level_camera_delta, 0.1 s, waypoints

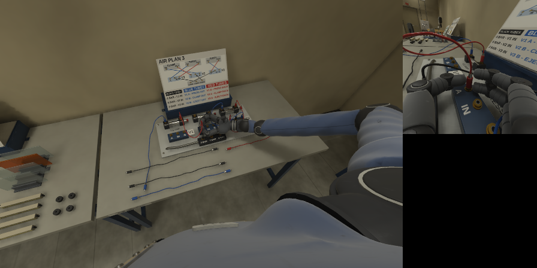R -5 774 641, -97 16 15, 15 -5 99, 12, tips 0 -18 159, 15 16 159, -15 16 160. Base. Head -16 53. Camera 829, 0 80 59, 100 0 0

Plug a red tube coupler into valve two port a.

R499500500501500501513t500493500i500508501m500507501 B500500500 E504500
